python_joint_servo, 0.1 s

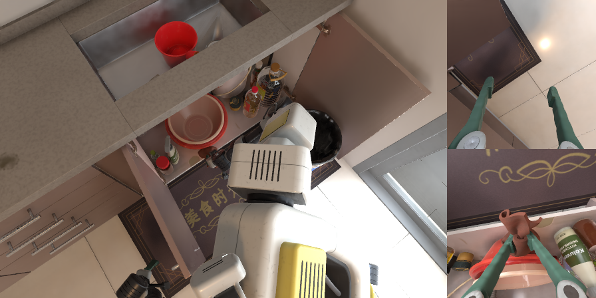R joints 28 55 -39 99 4 -53 102, 412 -522 165, 31 -31 -90, 71 70 1, 14. L joints 54 -3 -29 104 0 -111 29, 545 89 336, 0 0 -100, 0 100 0, 124. Torso joints 31. Camera 282 -96 1597, 5 -32 -95, -99 -16 1
right.servo_j([0.497, 0.952, -0.678, 1.735, 0.068, -0.920, 1.780])
right.gripper.move(0.014)
left.servo_j([0.934, -0.055, -0.502, 1.818, 0.005, -1.935, 0.501])
left.gripper.move(0.124)
torso.move(0.031)

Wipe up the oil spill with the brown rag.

right.servo_j([0.605, 0.863, -0.674, 1.695, -0.010, -0.978, 1.762])
right.gripper.move(0.007)
left.servo_j([0.933, -0.055, -0.501, 1.819, 0.005, -1.936, 0.500])
